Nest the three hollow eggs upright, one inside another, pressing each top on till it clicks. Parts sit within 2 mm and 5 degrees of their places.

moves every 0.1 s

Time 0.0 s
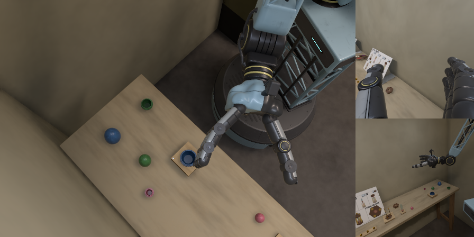C572 R538650274482507402402491517152t500408676i530590678m500590678r470590678e576548400

hold
Ri500503499r500503499
Ri500513494r500513494
Ri500520490r500520490
Ri500528482r500528482
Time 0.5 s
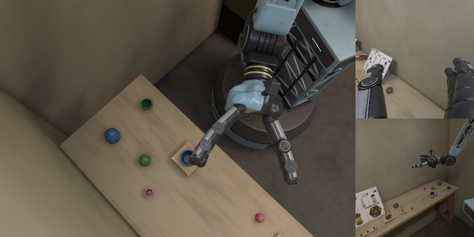C572 R538650274482507402402491517152t500408676i530605671m500590678r470605671e576548400

Ri500522485r500522485
Ri500515489r500515489
Ri500507494r500507494
hold
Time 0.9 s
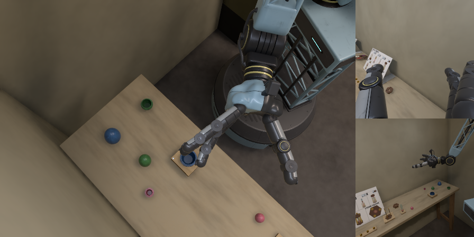C572 R538650274482507402402491517152t500407676i530623659m500590678r470623659e576548400

hold
R502504499501500500500t500504500m500497500
R504510496502500500500t500507500m500493500
R508520492505501499500t500510500m500490500
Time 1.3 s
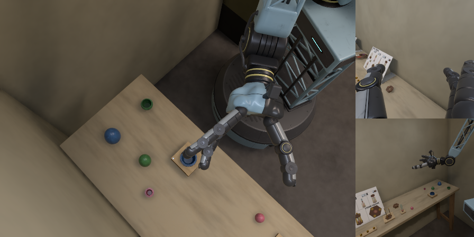C572 R539653273482510402402490517149t500413676i530621661m500585679r470621661e575549399

R513530489508502498500t500511500m500490500
R517537486512502497500t500510499m500490499
R519541484515503496500t500508499m500490499
R519542484517503496500t500506499m500489499
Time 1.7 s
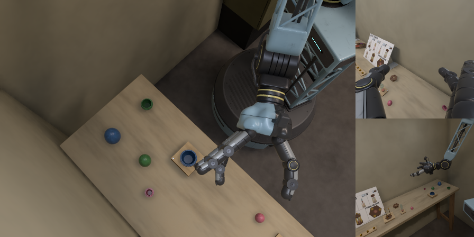C572 R546671267480528406402492519124t500424676i530621661m500571678r470621661e572551392

R519541484518503496500t500506500m500489500
R518539485519503496500t500507500m500489500
R517537486519503496500t500508500m500489500
R515532487517503497500t500508500m500489500
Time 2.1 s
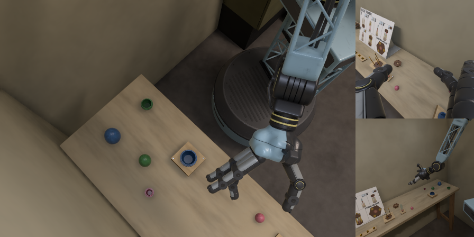C572 R553686261479550416402492520106t500430676i530621661m500560678r470621661e574554381

R513529489515503497500t500509500m500489500
R512526490514503497500t500509500m500488498
R511523491513502498500t500509500m500488493
R510520492511502498500t500509500m500488488
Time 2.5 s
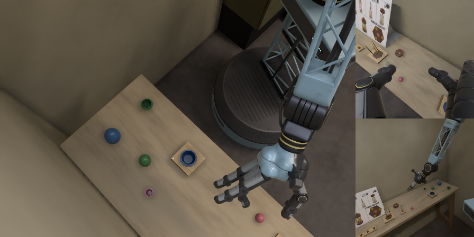C572 R559700257478568430403491522079t500441676i530621661m500543673r470621661e579556370

R509519493510502498500t500509500m500489485
R508519493510502498500t500509500m500496493
R508519492509502498500t500509496m500497494
R508518493508502499500t500510491
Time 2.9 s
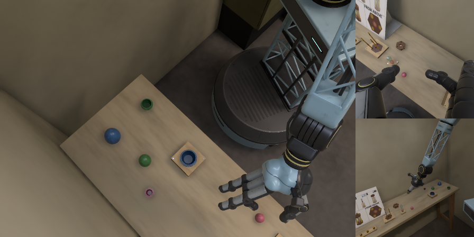C572 R562708253479577440403491523060t500451674i530621661m500535662r470621661e587558360

R507517494508501499500t500511486m500498497
R508517494508501499500t500511485
R508518494508502499500t500508495i500503497m500496499r500503497
R509520493508502498500t500498501i500504496m500500501r500504496
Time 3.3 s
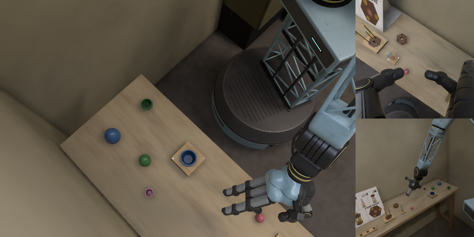C572 R566717251479584450403491524045t500464661i530620661m500532660r470620661e598562350

R509523492508501498500t500499499m500501500
R508524492508501499500t500501497m500501500
R509525492508502499500t500502500i500503497m500495498r500503497
R510531491508502499500t500500499i500505496m500501500r500505496
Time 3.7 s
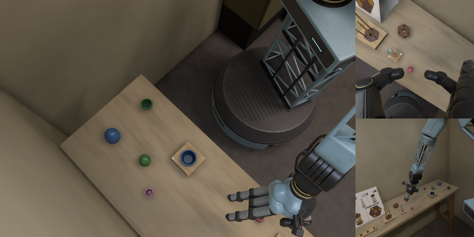C572 R570728248481590461404491525044t500463660i530619662m500531659r470619662e612570337

R509535492507501499500t500501498i500503497m500501500r500503497
R507532494504501500500m500503501
R505524497i500505496r500505496
R502515499500500500500i500503497r500503497
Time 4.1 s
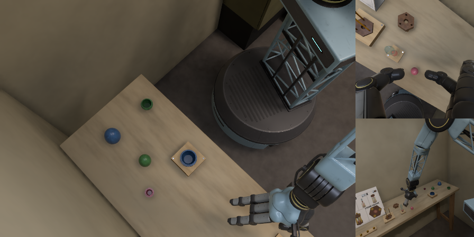C572 R572740245481592466404489526045t500464658i530620661m500533660r470620661e618580326

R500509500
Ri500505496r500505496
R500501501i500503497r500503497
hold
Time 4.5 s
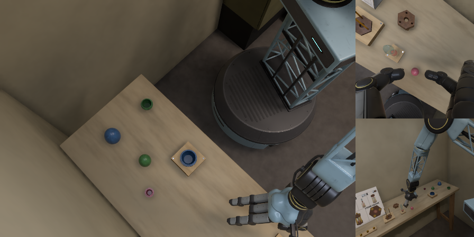C572 R572742245481592466404490525045t500465658i530620661m500533660r470620661e616581325

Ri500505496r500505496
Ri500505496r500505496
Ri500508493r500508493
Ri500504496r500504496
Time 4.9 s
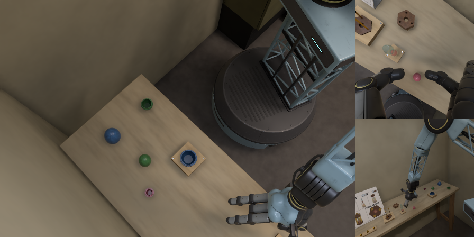C572 R572742245481592466404490525045t500465657i530624657m500533660r470624657e616581325

hold
hold
hold
R498500506m500499500
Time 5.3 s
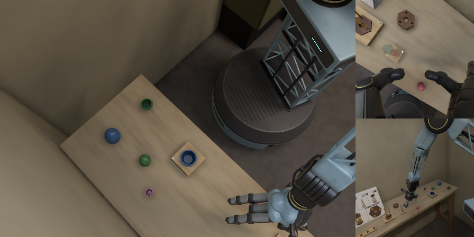C572 R572742246481592466404490525045t500465658i530625657m500533660r470625657e616581325

R496502512500501500500t500503500m500495500
R493508519500502500500
R492516523500502500500t500504500m500495500
R494523518500502500500t500506500m500495500
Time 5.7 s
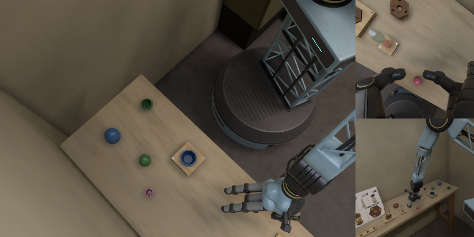C572 R569747254480592467405489528037t500467658i530625657m500528660r470625657e609581326

R496527511m500495500
R499526505500501500500t500504500m500495500
R499521502t500503500m500495500
R500514501t500503500m500495500
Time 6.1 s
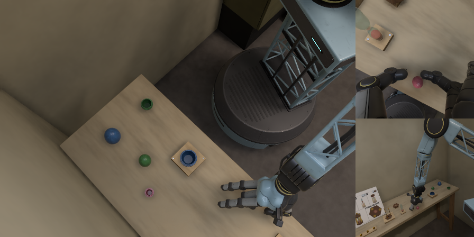C572 R569757256480592467405489529027t500472658i530625657m500522660r470625657e602587322

R501509500t500503500m500495500
R500505500t500504500m500495500
Rt500504500m500495500
Rt500504500m500495500
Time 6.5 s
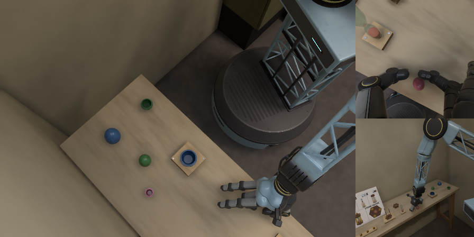C572 R569759256480592467405489529017t500476658i530625657m500516660r470625657e600589321

Rt500504500m500495500
Rt500505499m500495500
Rt500505499m500495500
Rt500505499m500495500
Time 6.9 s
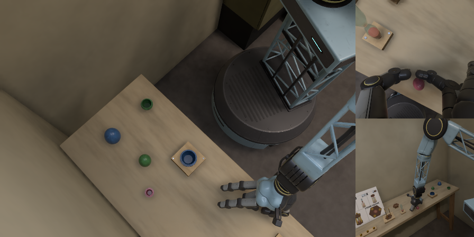C572 R569759256480592467405490529007t500481658i530625657m500511660r470625657e600589321

Rt500504500m500495500
Rt500504500
Rm500501500
R500495500t500498500m500509500
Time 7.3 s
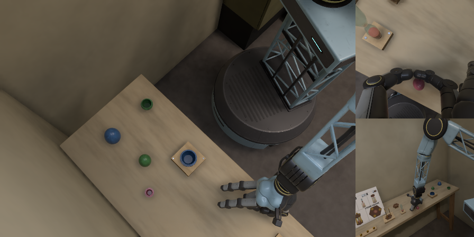C572 R569759256480592467405490529000t500484658i530625657m500508660r470625657e600589321

R500489501t500494500m500512500
R499480504t500490500m500514500
R498473508500501500500t500488501m500513500
R498476513500502500500t500488500m500512500
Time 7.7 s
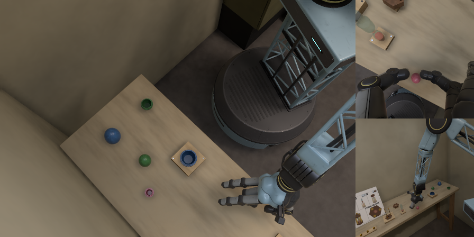C572 R568750258479592467405490530026t500474658i530625657m500524660r470625657e603583325

R497488518t500488501m500512500
R496498516t500491501m500508500
R497503510
R499503506t500497500
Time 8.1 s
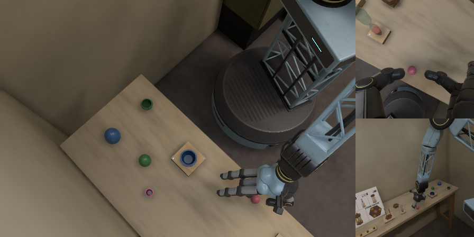C572 R567749264479592467405490531045t500465659i530625657m500533660r470625657e601579329

R500502502t500499499
hold
hold
R500501500t500499500
R500507501t500502500m500496500
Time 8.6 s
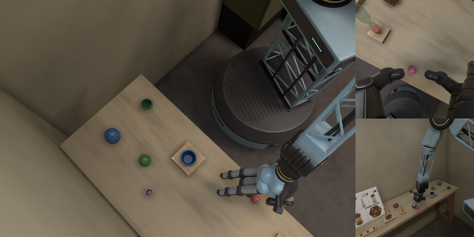C572 R567749264479592467405490531046t500464658i530625657m500533660r470625657e600579329

R500513501t500503500m500495500
R500518501m500495500e490513491
R500520501t500504500m500495500e490514490
R500516501t500506500m500495500
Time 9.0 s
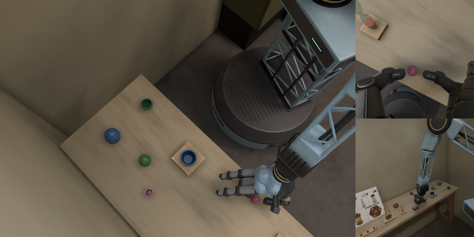C572 R567756264479592467405489531038t500467658i530625657m500528660r470625657e597584325

R500510500m500495500
R500505500t500504500m500495500
Rt500503500m500495500
Rt500503500m500495500
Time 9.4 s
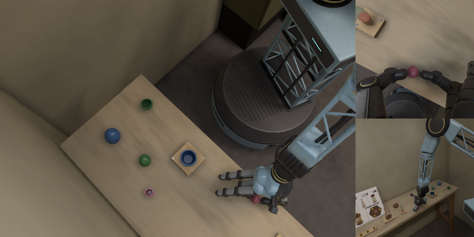C572 R567759264479592467405490531027t500472658i530625657m500522660r470625657e595586324

Rt500504499m500495500
Rt500504499m500495500
Rt500504500m500495500
Rt500501499i500499501m500498499r500499501
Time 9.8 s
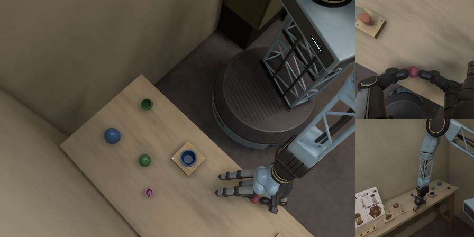C572 R567759264479592467405490531021t500474659i530625657m500519661r470625657e595586324

Rt500502498i500494505m500495497r500494505
Ri500493506r500493506
Rt500504498i500492506m500493497r500492506
Ri500492506r500492506
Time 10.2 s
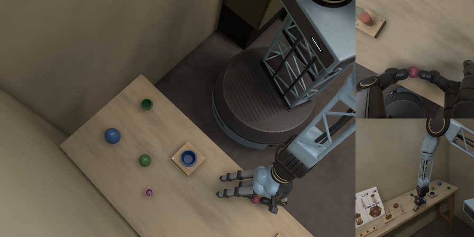C572 R567759264479592467405490531021t500474658i530617663m500518660r470617663e595586324

Ri500492506r500492506
R500499500t500505498i500492505m500493497r500492505
R500493501i500492505m500492496r500492505
R499485501t500506498i500492505r500492505
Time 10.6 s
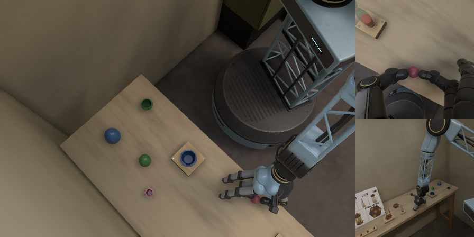C572 R567757264479592467405490531021t500474658i530608669m500518660r470608669e595585325

R495473501500502500500i500492505r500492505
R487465502500503500500i500492505r500492505
R473465503500504500500i500491504r500491504
R459472505500505500500
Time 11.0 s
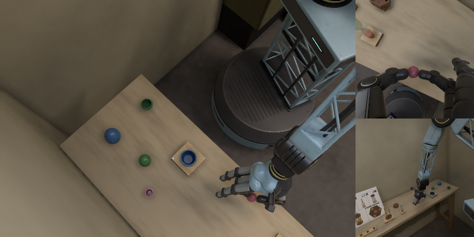C572 R559743265478592468407490535020t500474659i530597675m500518660r470597675e600577331

R450484506500506500500
R446494506501506500500
R445498506500506500500
R446499506500507500500
